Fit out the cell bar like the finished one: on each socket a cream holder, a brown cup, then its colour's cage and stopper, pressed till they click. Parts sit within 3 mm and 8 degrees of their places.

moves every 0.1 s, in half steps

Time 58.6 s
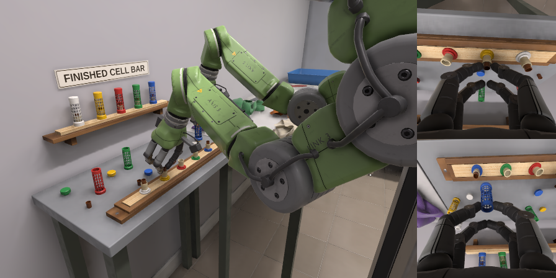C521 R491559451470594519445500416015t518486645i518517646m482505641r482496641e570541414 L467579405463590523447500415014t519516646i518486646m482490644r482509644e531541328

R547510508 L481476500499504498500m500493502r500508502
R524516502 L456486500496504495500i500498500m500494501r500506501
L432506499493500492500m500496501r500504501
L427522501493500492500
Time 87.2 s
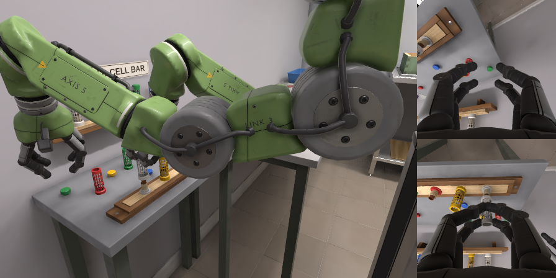C521 R463564385463590524446500416000t518495641i518504641m482516646r482485646e552541393 L420560370484594530411500455032t519524646i518476646m482476646r482524646e500529333

Rt500501499i500496499m500483494r500516494
Rt500494502i500505503m500493498r500506498
Rt500494503i500508504m500496499r500504499
Rt500495502i500507503m500495498
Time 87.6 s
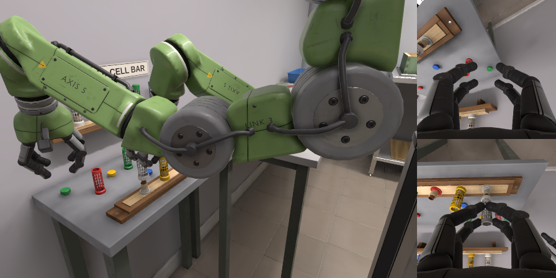C521 R463564385463590524446500416002t518489643i518507644m482517647r482483646e552541393 L420560370484594530411500455032t519524646i518476646m482476646r482524646e500529333

Rt500508497i500489495m500481492r500519492
Rt500525486i500467477m500461477r500538477
Rt500535475i500455459m500449459r500551459
Rt500527481i500464469m500452465r500547465
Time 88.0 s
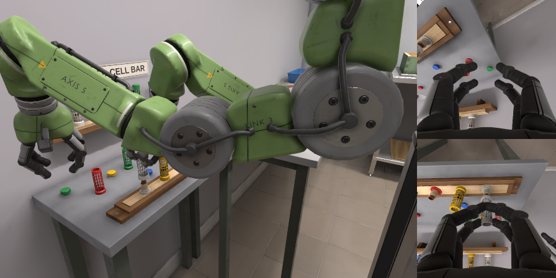C521 R463564385463590524446500416000t518494642i518504642m482516646r482484646e552541393 L420560370484594530411500455032t519524646i518476646m482476646r482524646e500529333

Rt500520486i500471478m500459473r500541474
Rt500514492i500478486m500466482r500533482
Rt500507495i500486492m500475488r500525488
Rt500501499i500496498m500484494r500516494
Rt500494502i500505503m500494498r500506498
Rt500494503i500508504m500496499r500504499
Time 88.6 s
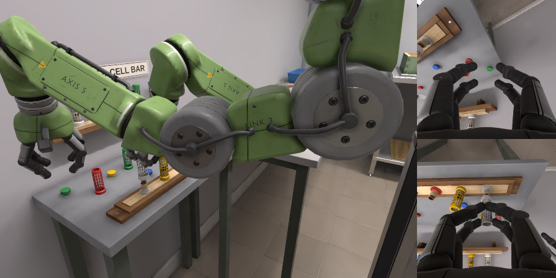C521 R463564385463590524446500416000t518491643i518506643m482517646r482483646e552541393 L420560370484594530411500455032t519524646i518476646m482476646r482524646e500529333

Rt500495502
Rt500508496i500489494m500481492r500519492
Rt500525486i500467477m500461477r500538478
Rt500535475i500455458m500448458r500551459
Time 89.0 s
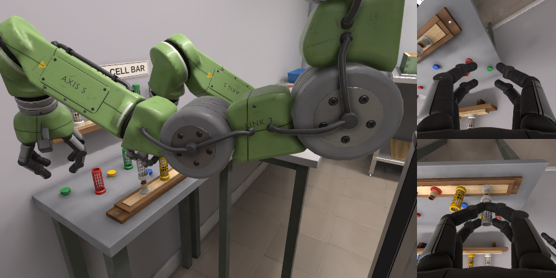C521 R463564385463590524446500416000t518494641i518504642m482516646r482484646e552541393 L420560370484594530411500455032t519524646i518476646m482476646r482524646e500529333

Rt500527481i500464469m500452464r500547465
Rt500520487i500471478m500459474r500541474
Rt500513492i500478486m500467482r500533482
Rt500507496i500486492m500475488r500525488
Rt500501500i500495499m500484494r500516494
Rt500494502i500505503m500494498r500506498
Rt500493503i500507504m500496499r500504499
